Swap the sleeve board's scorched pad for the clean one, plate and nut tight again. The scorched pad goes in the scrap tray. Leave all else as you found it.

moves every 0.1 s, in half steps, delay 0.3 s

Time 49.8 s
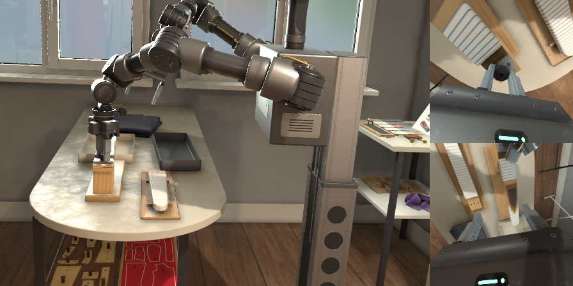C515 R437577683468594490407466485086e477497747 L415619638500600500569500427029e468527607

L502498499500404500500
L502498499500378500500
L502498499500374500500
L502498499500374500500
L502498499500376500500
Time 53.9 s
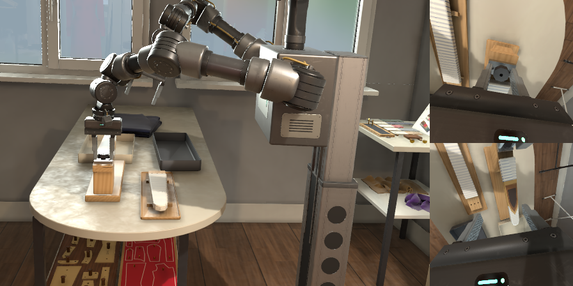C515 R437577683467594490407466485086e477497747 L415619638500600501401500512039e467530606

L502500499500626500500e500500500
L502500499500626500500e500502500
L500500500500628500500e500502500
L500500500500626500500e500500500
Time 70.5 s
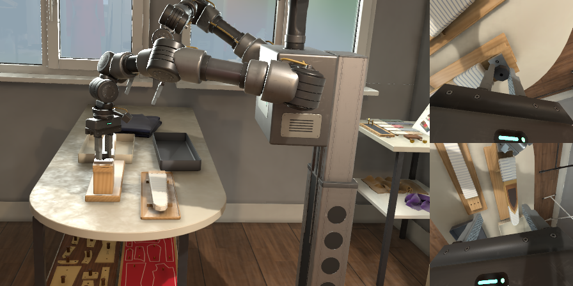C515 R437577683468594490407466485086e477497747 L415618638500600500461500408029e466534606

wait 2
L500498500
L500494500
L500490500
L500488500
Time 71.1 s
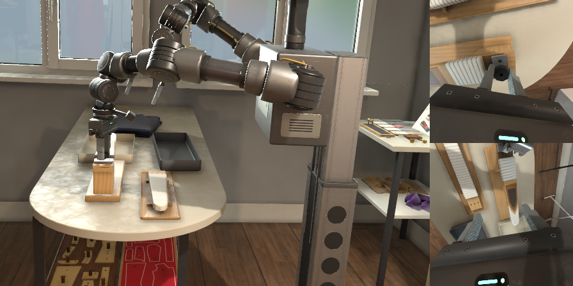C515 R437577683467594490407466485086e477497747 L415618638500600500475500403029e466534605

hold
L500496500
L500498500
hold
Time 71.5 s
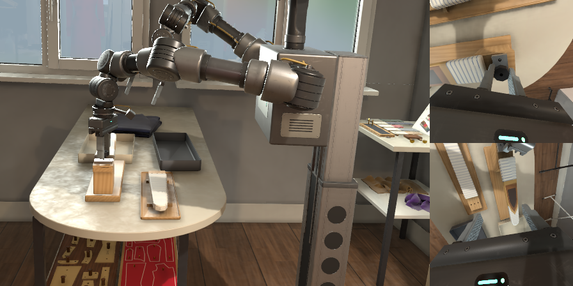C515 R437577683467594490407466485086e477497747 L415616638500600500475500403029e467533606

hold
L511486484500508500500
L523478465500518500500e498458438
L542490435500528500500e498456392
L558518414500536500500e500476372
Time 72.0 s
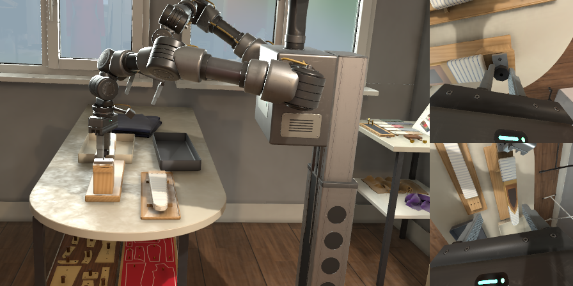C515 R437577683468594490407466485086e477497747 L416615638500600500473500404029e466532604

L561550407502542499500e501506373
L553578417501544497500e503528400
L541604440499544498500e500550437
L527618463500544500500e495566465
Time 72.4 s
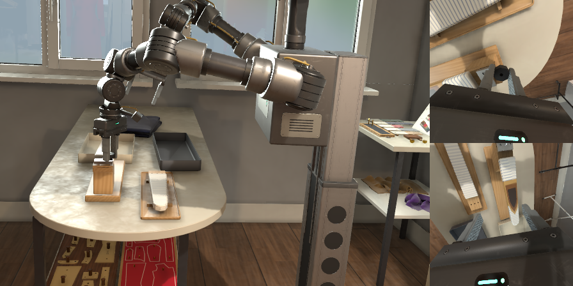C515 R437577683467594490407466485086e477497747 L426618623499600500452499412029e466527581

L515612479500540500500e494566494
L507596489500532500500
L504570495500520500500
L502546499
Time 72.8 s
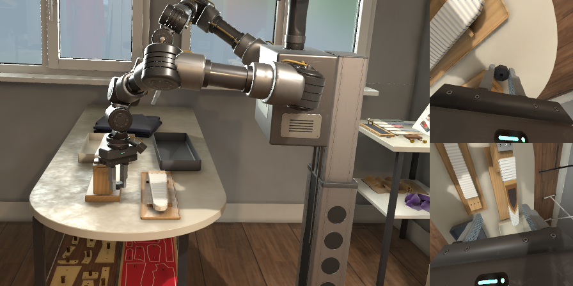C515 R437577683467594490407466485086e477497747 L432639614500600500428500430029e466538573

L500528500
L500518500501500502517
hold
hold
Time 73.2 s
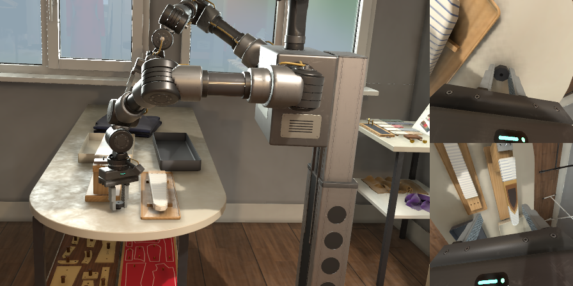C515 R437577683467594490407466485086e477498747 L432651613500600500422500437029e465546574

hold
hold
hold
L500472500
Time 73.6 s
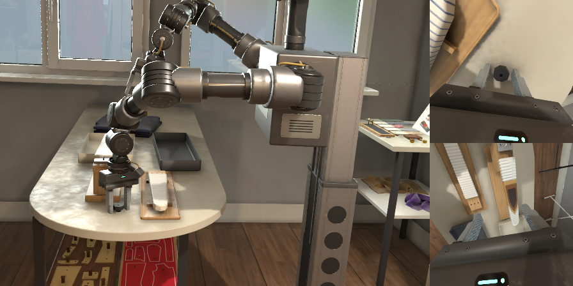C515 R437577683467594490407466485086e477498747 L432651613500600501422500437046e465547574

L500438500500504500510
L497404502498516501500e505426492
L497388507500528500519e508410502
L491376517499536498500
L484376528499540498509
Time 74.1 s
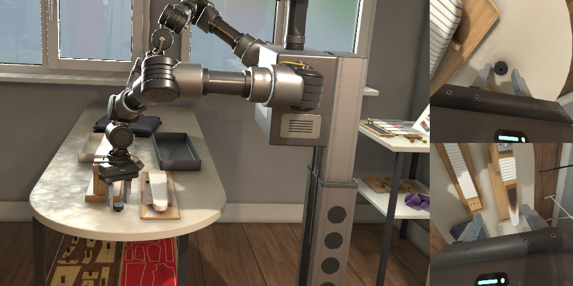C515 R437577683468594490407466485086e477498747 L432641613499600501420500441056e466539572

L465390551500540500500
L452416571500540500500
L443454588500536500500
L441486592499534498500
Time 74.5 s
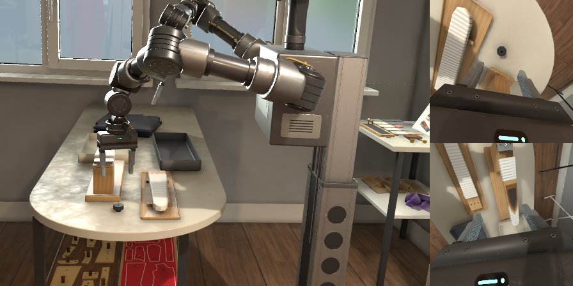C515 R437577683467594490407466485086e477498747 L428618618499600501407500463074e468522577

L451508574500524500500
L465514551499516503500
L482510525
L495506508500502500500
